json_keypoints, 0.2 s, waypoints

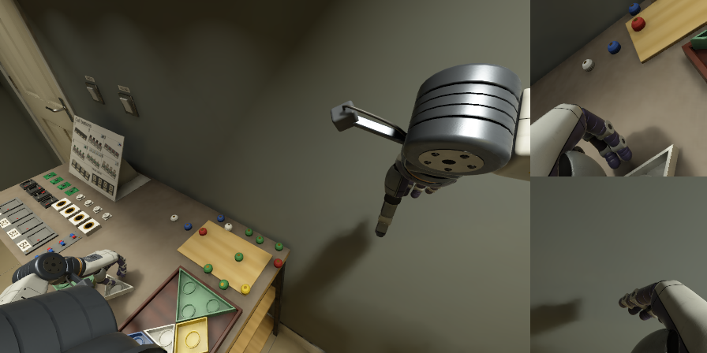R 469 5 467, 0 0 -100, 100 -9 0, 96, tips 15 -12 123, 21 106 124, 4 106 125, -13 107 122, -28 104 102. L 205 640 45, 0 0 -100, -99 -17 0, 16, tips 15 -32 125, 24 -62 126, 7 -62 125, -10 -41 66, -21 -39 60. Base. Camera 124 44 750, 67 40 -62, 51 -86 0
{"right": {"points": [468.9, 4.6, 587.3, 410.9, 9.8, 467.5, 526.5, -0.3, 467.2], "thumb": [14.9, -12.0, 123.1], "index": [21.1, 105.6, 124.2], "middle": [3.9, 106.3, 125.3], "ring": [-12.5, 106.7, 121.6], "little": [-28.1, 104.4, 102.2]}, "left": {"points": [206.0, 639.2, 165.0, 187.9, 636.6, 45.0, 223.1, 642.6, 44.9], "thumb": [14.7, -31.6, 124.6], "index": [23.5, -62.2, 125.8], "middle": [6.5, -62.3, 125.1], "ring": [-9.7, -40.6, 65.6], "little": [-21.3, -39.2, 59.7]}, "base": [0.0, 0.0, 0.000]}

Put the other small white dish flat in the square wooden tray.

{"right": {"points": [469.1, 4.7, 587.3, 411.1, 9.8, 467.4, 526.6, -0.3, 467.2]}, "left": {"points": [206.1, 639.2, 149.0, 188.2, 636.6, 29.1, 222.9, 642.4, 28.9], "thumb": [14.6, -31.7, 124.6], "middle": [6.5, -62.7, 125.2], "ring": [-9.7, -40.7, 65.4], "little": [-21.1, -39.2, 59.7]}, "base": [-0.1, 0.0, 0.000]}
